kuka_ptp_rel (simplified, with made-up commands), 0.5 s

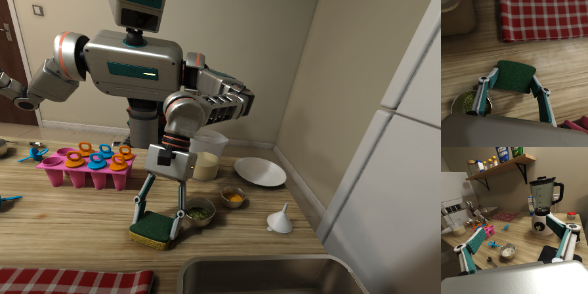R joints 9 43 68 126 -92 84 -52, 488 -494 288, 84 54 -7, 54 -84 3, 144. L joints 108 30 -81 69 99 -83 -137, 850 222 26, 40 -15 -91, -34 -94 0, 79. Torso joints 127. Camera 1195 282 404, -89 15 -43, 9 98 15

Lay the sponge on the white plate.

R: PTP_REL {A1 0.10, A2 0.08, A3 0.13, A4 0.04, A5 0.07, A6 0.01, A7 0.11}
R: GRIP(144.0)
L: PTP_REL {A1 1.59, A2 -3.47, A3 -2.91, A4 5.35, A5 -1.47, A6 -0.76, A7 9.95}
L: GRIP(76.9)
